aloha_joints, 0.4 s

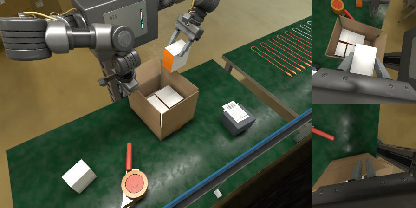R joints 122 25 -111 123 -70 37 -93, 382 -181 260, -28 -5 -96, -95 -15 28, 13. L joints 124 37 -95 125 -50 32 -68, 398 79 372, -9 -52 -85, -99 -5 13, 59. Torso joints 716. Base. Camera 905 -374 875, -50 34 -79, 58 82 -2
[2.161, 0.639, -1.666, 2.174, -0.870, 0.560, -1.183, 0.54, 2.128, 0.441, -1.935, 2.142, -1.224, 0.645, -1.629, 0.12, 0.716, 0.000, 0.000, 0.000]

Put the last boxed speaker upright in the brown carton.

[2.207, 0.353, -1.577, 2.304, -0.824, 0.277, -0.865, 0.52, 2.153, 0.609, -2.186, 2.088, -1.217, 0.471, -1.986, 0.75, 0.716, 0.000, 0.000, 0.001]
